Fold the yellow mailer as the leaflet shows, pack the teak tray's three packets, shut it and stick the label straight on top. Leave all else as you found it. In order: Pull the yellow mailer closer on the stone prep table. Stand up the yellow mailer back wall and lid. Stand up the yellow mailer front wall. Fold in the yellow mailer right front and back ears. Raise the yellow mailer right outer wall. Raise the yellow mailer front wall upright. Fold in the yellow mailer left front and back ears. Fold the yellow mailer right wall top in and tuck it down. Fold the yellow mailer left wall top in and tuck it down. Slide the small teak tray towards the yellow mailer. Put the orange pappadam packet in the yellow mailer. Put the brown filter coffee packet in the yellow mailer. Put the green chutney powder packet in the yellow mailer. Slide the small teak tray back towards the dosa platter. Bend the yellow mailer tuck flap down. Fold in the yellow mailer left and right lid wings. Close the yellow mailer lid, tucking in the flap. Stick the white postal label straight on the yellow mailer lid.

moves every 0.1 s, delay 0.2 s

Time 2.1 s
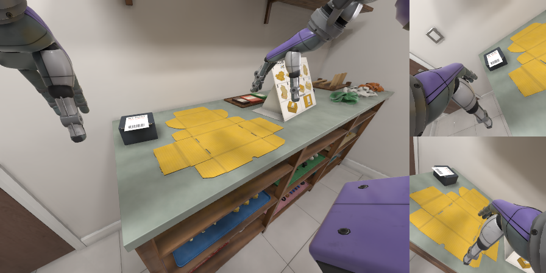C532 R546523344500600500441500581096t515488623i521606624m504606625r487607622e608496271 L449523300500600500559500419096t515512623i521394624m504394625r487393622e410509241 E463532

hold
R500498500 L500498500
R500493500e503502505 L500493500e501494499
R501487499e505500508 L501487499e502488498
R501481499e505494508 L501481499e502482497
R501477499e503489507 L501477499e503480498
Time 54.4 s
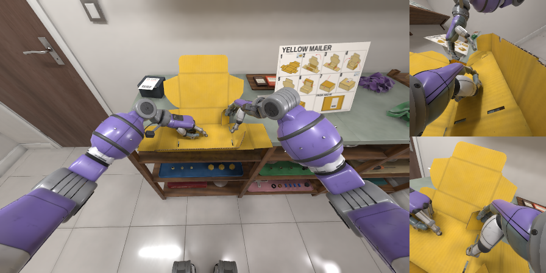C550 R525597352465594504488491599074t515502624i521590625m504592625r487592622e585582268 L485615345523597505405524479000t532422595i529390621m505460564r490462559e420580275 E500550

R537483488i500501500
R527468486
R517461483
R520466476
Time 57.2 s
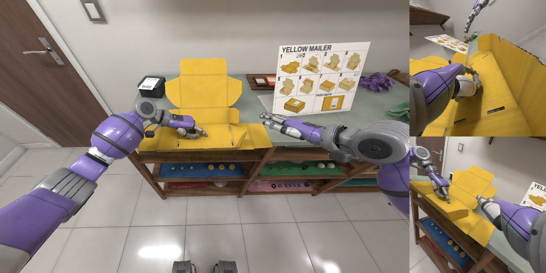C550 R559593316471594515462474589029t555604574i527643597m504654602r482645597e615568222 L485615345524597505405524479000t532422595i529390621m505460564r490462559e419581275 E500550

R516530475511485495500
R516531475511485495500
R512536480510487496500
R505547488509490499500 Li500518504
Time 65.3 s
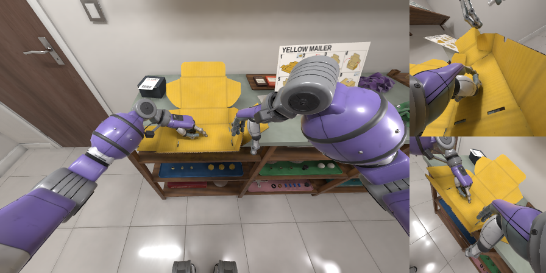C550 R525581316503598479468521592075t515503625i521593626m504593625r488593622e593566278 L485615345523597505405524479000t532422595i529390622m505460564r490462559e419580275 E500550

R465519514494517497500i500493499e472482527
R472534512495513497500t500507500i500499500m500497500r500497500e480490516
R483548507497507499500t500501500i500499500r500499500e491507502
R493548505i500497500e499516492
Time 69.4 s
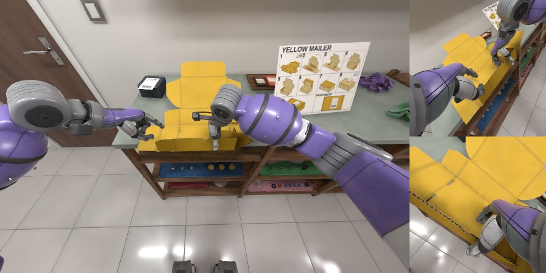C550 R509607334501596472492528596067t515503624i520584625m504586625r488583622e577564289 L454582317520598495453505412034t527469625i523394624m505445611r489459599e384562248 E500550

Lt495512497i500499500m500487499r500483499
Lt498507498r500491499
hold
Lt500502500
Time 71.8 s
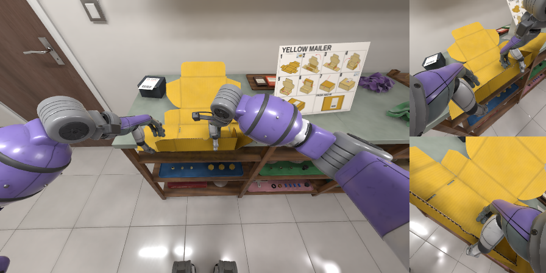C550 R509607334501596472492528596067t515503624i520584625m504586625r488583622e577565289 L460590320533594493479500402044t516480624i521424625m504418625r488420622e390571249 E500550

L500527535
L498512536m500499500
L503501535i500499500
L510500532
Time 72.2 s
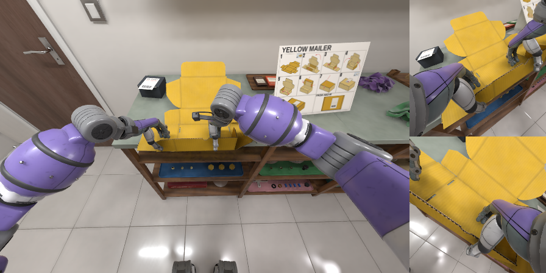C550 R509607334501596472492528596067t515503624i520584625m504586625r488583622e577564289 L461601331534594493481500402048t515484624i521421626m504421625r488420622e396577255 E500550

L518499527
L524499523
L529499515t501497500
L532500507t502496500
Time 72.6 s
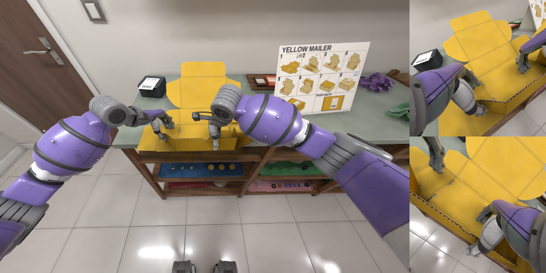C550 R509607334501596472492528596067t515503624i520584625m504586625r488583622e577564289 L466601343534594493481500402052t514488625i521421626m504421625r488420622e405578265 E500550

L532501497
L529501491
L519502492t503497499
L504501498
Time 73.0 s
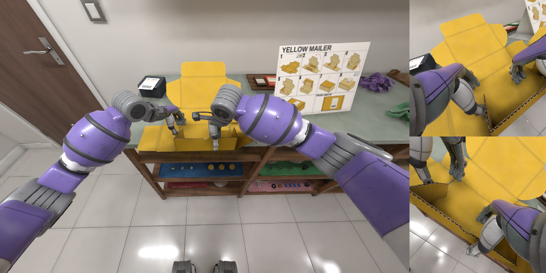C550 R509607334501596472492528596067t515503624i520584625m504586625r488583622e577565289 L478601344533594493481500402049t514485624i521421626m504421625r488420622e412581269 E500550

L479501506t502500500
L459501510500499500500t502504500i500498500m500498500r500498500
L455501507503496500500t501506500i500497500m500497500
L463501500505493499500t499504500i500498500m500498500
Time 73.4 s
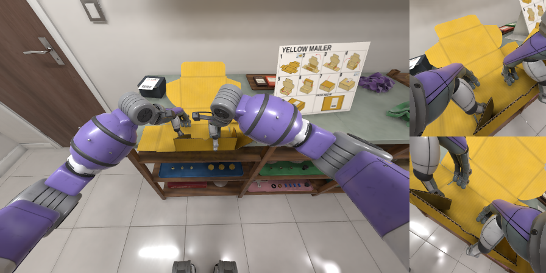C550 R509607334501596472492528596067t515503624i520584625m504586625r488583622e576564289 L476601344533594494481500402047t516483624i521421626m504421625r488420622e409580267 E500550

L470501497506492499500t498505501i500496500m500496501r500496500
L469501500505492499500t498503501i500498500m500498501r500497500
L463501511503495500500t499505500i500495500m500495500r500495500
L459502523501498500500t500502500i500498500m500498500r500498500
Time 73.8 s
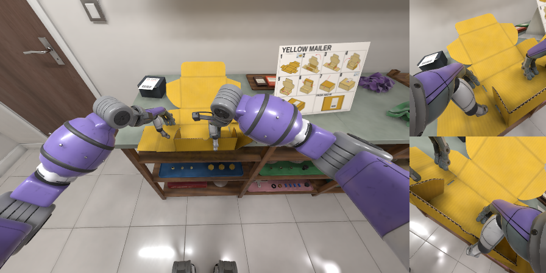C550 R509607334501596472492528596067t515503624i520584625m504586625r488583622e577565289 L461601344535594503490507401057t515489624i521417626m504417626r488416622e401579258 E500550

L464505535t500505500i500495500m500495500r500495500
L477509542t500503500i500498500m500498500r500498500
L495513544t500505500i500495500m500495500r500495500
L512513538
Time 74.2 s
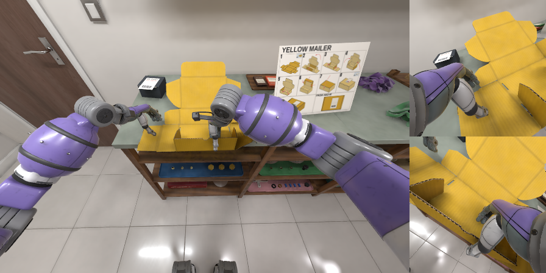C550 R509607334501596472492528596068t515503624i520584625m504586625r488583622e577565289 L446602355535594506493509401066t515494625i521412626m504412626r488412622e400576262 E500550

L524508518
L528501496
L521496480
L513491475
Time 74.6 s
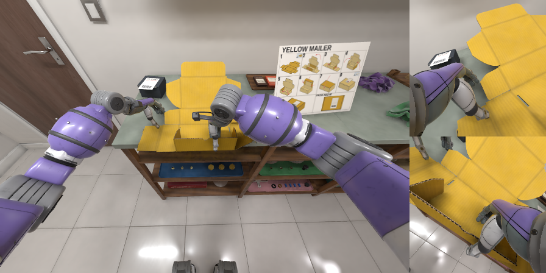C550 R509607334501596472492528596067t515502624i520584625m504586624r488583622e577564289 L451605365535594506493508401074t515497625i521409626m504408626r488408622e408577269 E500550

L512486477
L517484482i500502500
L522484487i500502500e501498502
L526488491i501502500
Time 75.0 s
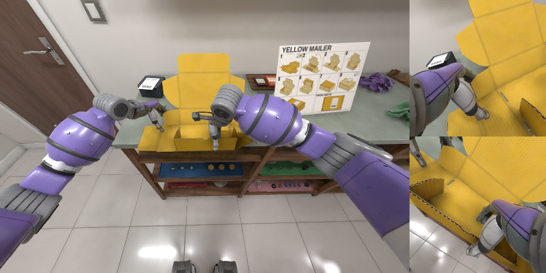C550 R509607334501596472492528596067t515502624i520584625m504586624r488583622e577564289 L458601356535594506494509401075t515498625i521407625m504408626r488408622e405578265 E500550

L530493496i501503500
L533500500
L533506506
L531510509i503500501
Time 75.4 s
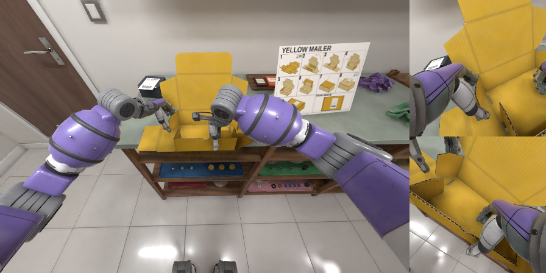C550 R509607334501596472492528596067t515502624i520584625m504586624r488583622e577565289 L468597353534594506494509401074t515498625i519409625m504408626r488408622e410580268 E500550

L518508508
L504503503
L484496496i501499500
L468490489
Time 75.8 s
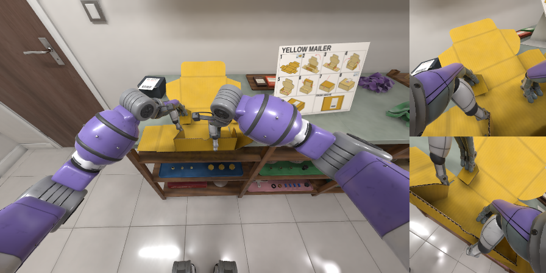C550 R509607334501596472492528596068t515502624i520584625m504586624r488583622e577565289 L477599355535594506494509401073t515498625i522411626m504408626r488408622e415582271 E500550

L464485481i500498500
L470482475
L482473478i499499500
L489464482
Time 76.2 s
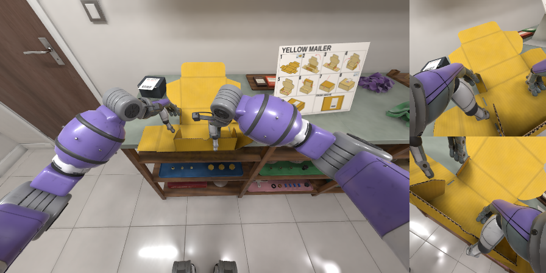C550 R509607334501596472492528596068t515502624i520584625m504586624r488583622e577565289 L466594349535594506493509401074t515498625i522409626m504408626r488408622e404579264 E500550

L485468479
L476480472
L470488467e467481466
L471491468e468478463
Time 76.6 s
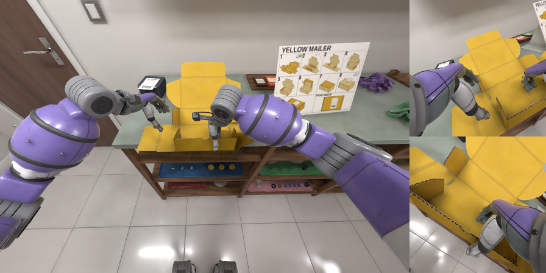C550 R509607334501596472492528596067t515502624i520584625m504586624r488583622e576565289 L459582339535594507494509401074t515498625i521408626m504408626r488408622e396573259 E500550

L482495480
L493499493
hold
hold
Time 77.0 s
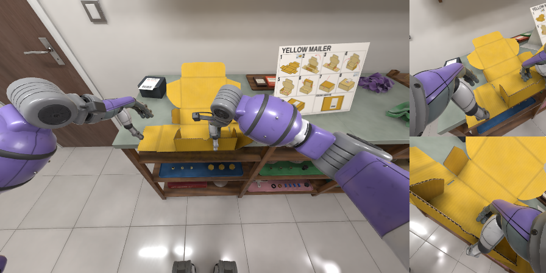C550 R509607334501596472492528596068t515503624i520584625m504586624r488583622e577565289 L450579328535594506493509401074t515498625i521408626m504408626r488408622e387567249 E500550

hold
hold
L499502503
hold
hold
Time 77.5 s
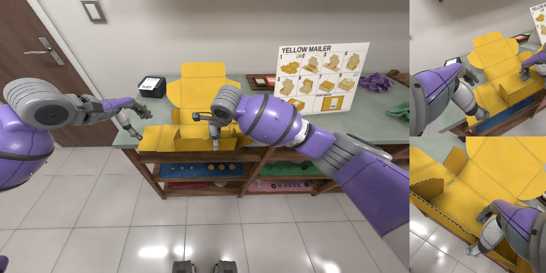C550 R509607334501596472492528596068t515502624i520584625m504586624r488583622e577565289 L450579328535594506493509401074t515498625i521408626m504408626r488408622e387567249 E500550

hold
Lt500501500i500499499
Lt500509499i500489496m500494498r500498500
Lt500522495i500475491m500482495r500488497
Lt500531487i499471487m500472489r500475492
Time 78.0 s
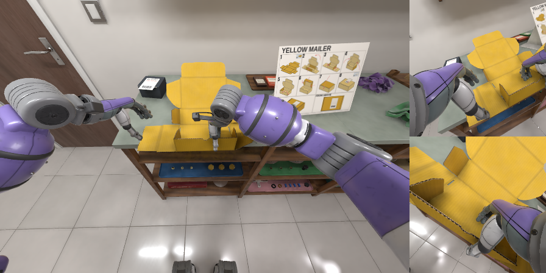C550 R509607334501596472492528596068t515502624i520584625m504586624r488583622e577565289 L450579329535594506493509401079t515500624i521406625m504407625r488408622e387567249 E500550

Lt501529483i500474485m500472487r500472489
Lt500517486r500475487
Lm500489492
Lr500492494
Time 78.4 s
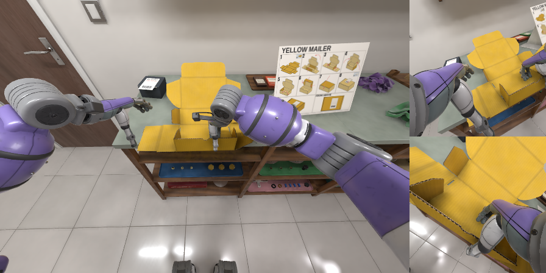C550 R509607334501596472492528596068t515502624i520584625m504586624r488583622e577565289 L450579329535594506493509401096t515535609i521373609m504375612r488377611e387567249 E500550

hold
L498501505498499497500t500499501m500500501r500501500
L494501513493497492500t500494505i500504503m500503502r500501501
L491502519489496487500t500498502i500501501m500501501r500503502
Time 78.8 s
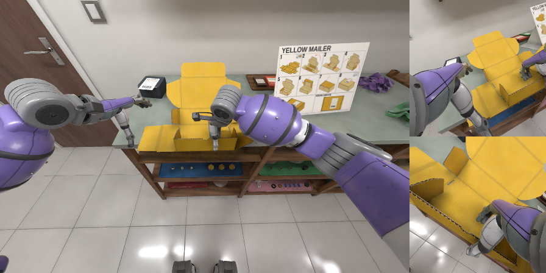C550 R509607334501596472492528596068t515502624i520584625m504586624r488583622e577565289 L450579329536593505494508401096t515536606i521371607m504370608r488370605e387567249 E500550

L490502521487496485500t500492505i499505503m500502501
L489502521488496484500t500502499i500500501m500500501r500501501
L489502522488496485500t500499501i500500501r500502502
L488503523487495485500t500492505i500505503m500504502r500503503
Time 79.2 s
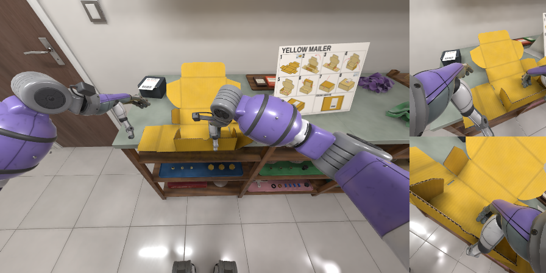C550 R509607334501596472492528596068t515502624i520584625m504586624r488583622e577565289 L446579336554584493499492400096t515530611i521375610m504372610r488373607e390569254 E500550

L489503522488495485500t500499503i500503503m500504504
L488503522488495485500t500496502i500504502m500502501r500503503
L488503522488496485500t500505497i500499500m500500501r500501501
L488503523488496485500t500499500i500503502m500504503r500503502
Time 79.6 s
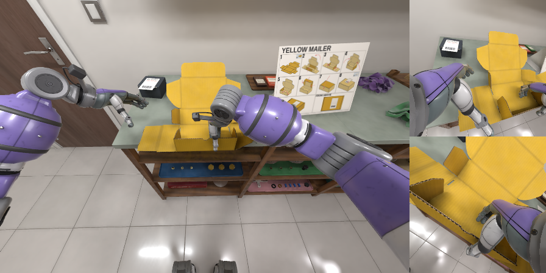C550 R509607334501596472492528596068t515502624i520584625m504586624r488583622e577565289 L442579344571568483502475403096t515528614i521377613m504376613r488376610e394569261 E500550

L488504523487495485500t500500501
L490505522488495486500i500504504m500505504r500504503
L493508522488494486500t500499501
L497513521488493485500t500498501i500504503m500503503r500504503
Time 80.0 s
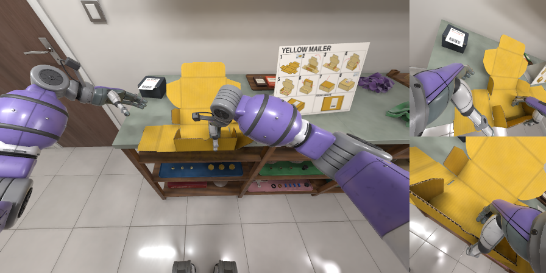C550 R509607334501596472492528596068t515502624i520584625m504586624r488583622e577565289 L438580353585548478500458409096t515528614i521380615m504380616r488379612e400568270 E500550

L501519520488492485500t500497502
L506524519489491486500t500496503i500504503m500504503r500504503
L510527518489490487500i500503502
L514530518489489487500t500496502i500504503m500504503r500504502
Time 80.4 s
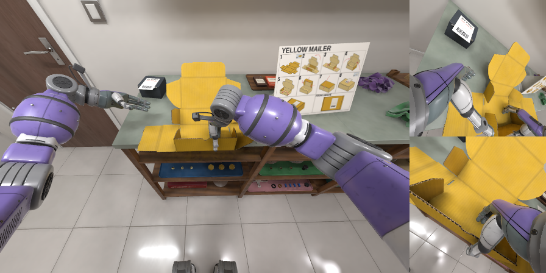C550 R509607334501596472492528596068t515502624i520584625m504586624r488583622e577565289 L439587361596522482498442419096t515524617i521384619m504384620r488384616e407568276 E500550

L518529517489489488500
L528524515491491490500t500496502i500503501m500502500
L542514510495495494500t500491503i500507502m500505501
L550505504498498498500t500501499i500500499m500501500
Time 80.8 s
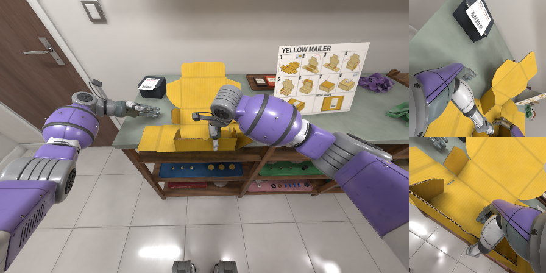C550 R509607334501596472492528596067t515502624i520584625m504586624r488583622e577565289 L447595367600506492498432427096t515520618i521388621m504387622r488387618e415572280 E500550

L549501501t500501499i500499500r499499500
L544499500t500503500i500496499r498499500
L538498500t500500501i500499500r498499500
L531497496501500499500m500499500
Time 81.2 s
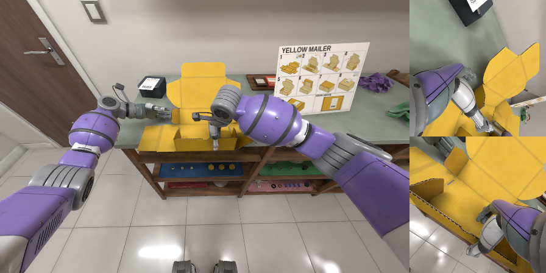C550 R509607334501596472492528596068t515502624i520584625m504586624r488583622e577565289 L466596368600504494498431428096t515519619i521388621m504388622r488387618e421579278 E500550

L518495490505500499500
L506495485509500500500
L500496482512500500500e489515475
L500499481515500499500
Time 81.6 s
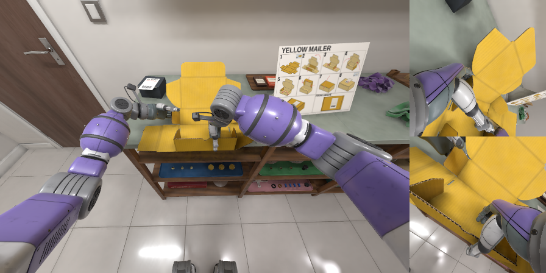C550 R509607334501596472492528596068t515502624i520584625m504586624r488583622e577565289 L474594364600504494498436423096t515518620i521388621m504387622r487387618e422584273 E500550

L500502479517500499500
L501504479517500499500
L500505480517500499500i500501500
L501505483515501499500
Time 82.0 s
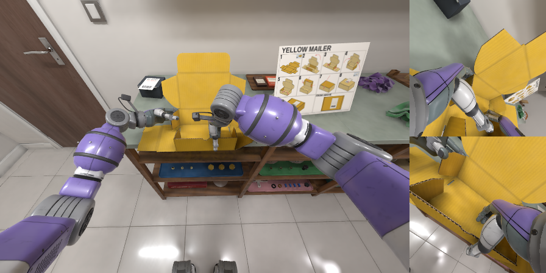C550 R509607334501596472492528596068t515502624i520584625m504586624r488583622e577565289 L474594356600505496499455411096t515518620i521387621m504387622r487387618e419591261 E500550

L501506490512501499500r500502501
L500505496508500499500
L500505499507500500500m500501500r500505502
L501505499507500500500
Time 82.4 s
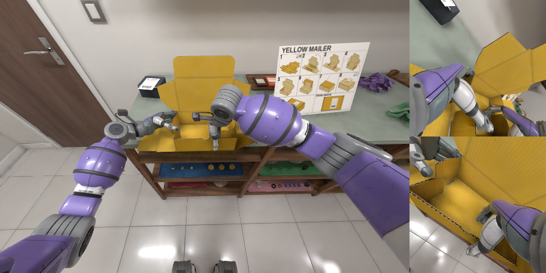C550 R509607334501596472492528596067t515502624i520584625m504586624r488583622e577565289 L474595351600505497498472404096t515519620i521388620m504387622r488384617e422595254 E500550

L501506499507500500500r500505502
L501506499507500499500m500501500
L501506500507501499500i499502501r500504502
R501508497 L501506500506501500500i499503501
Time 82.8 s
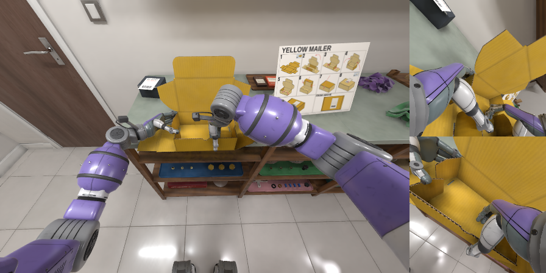C550 R509607334501596472492528596067t515502624i520584625m504586624r488583622e577565289 L474597350600505497498483401096t515519620i522387620m504387622r488387618e424597253 E500550

R502503496 Lr500503501
R502498494 L501504500501500500500t495500500i499503502
R503493494 Li499503502
R503482493500500499500 Lt492499499
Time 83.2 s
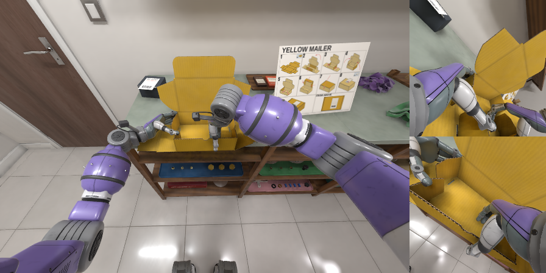C550 R509607332502596471492529595068t515504624i521588625m504588625r488583622e577564288 L474598350600505497498489401096t521519620i521387620m504388622r488389619e426598252 E500550

R503465490505499500500r500502500e510486503 Lt491498499r500499500
R504453487509497501500i500501500m500501500r500505500e515482502 Lt490498500
R508449486511495502500r500506500e519481500 L501503499t489498500i499504501
R513453487511492502500e523482495 Lt489498500r500499499
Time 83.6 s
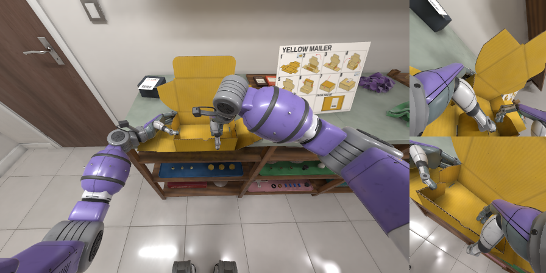C550 R511594329502597477491523597068t515505624i521588625m504588625r488585622e581560289 L474598350600505498498489401096t520519619i521387621m504388622r488388619e426598252 E500550

R520463490510487503500 Lt488497500r500499499
R524473494508484503500
R527480497507482503500 Lt488497500
R527482498506482503500t500501500i500499500r500499500
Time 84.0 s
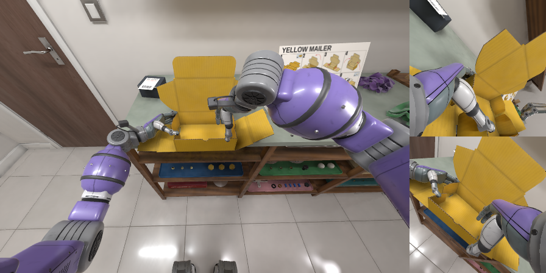C550 R518578325501600492474508596068t515505624i521589625m504588625r488589622e592553285 L474598350600505497498488401096t518519619i521389621m504388622r488387618e426598253 E500550

R527483498506482504500 Lt487498500
R527483498506482504500m500499500 Lt486498500
R527484498506482504500 Li499502501
R528485499506482503500t500501500i500499500r500499500 Lt486496499
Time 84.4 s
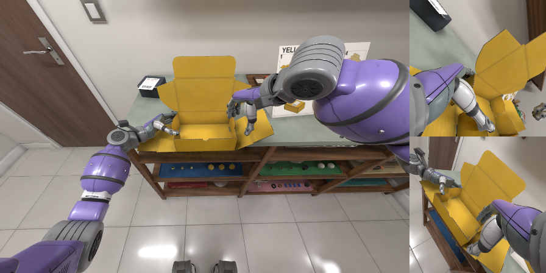C550 R530570324496600502448496585067t515506624i521588625m504588625r488588622e606549273 L474597350600505497498488401096t517520620i521389621m504388622r488387618e426598253 E500550

R529487501506482503500
R531492504505481504500t500502500i500499500m500499500r500499500 Lt486495499
R533500509504482505500t500501500 Lt486496499i500502500
R538508516504482505500t500503500i500499500r500499500 Lt485496499
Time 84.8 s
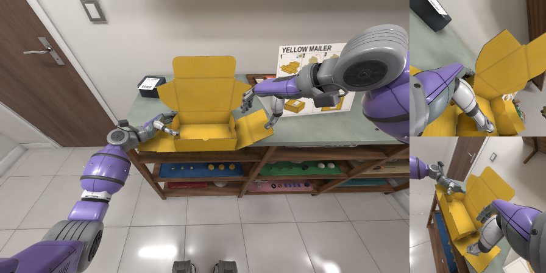C550 R540566325491599508430488571066t515506624i521587625m504587625r488587622e616545260 L474597350600505497498488401096t517518619i521388621m504388622r488387618e426598253 E500550

R540515521504482505500t500501500m500499500
R542518524504481506500t500502500i500499500r500498500 Lt494497501m500501500r500504502
R542521525503481506500t500501500i500499500m500498500r500499500 Lt498489503i500505502m500504501r500505503
R541521525503481505500t500502500m500500501r500498500 Lt498481505i500510504m500506502
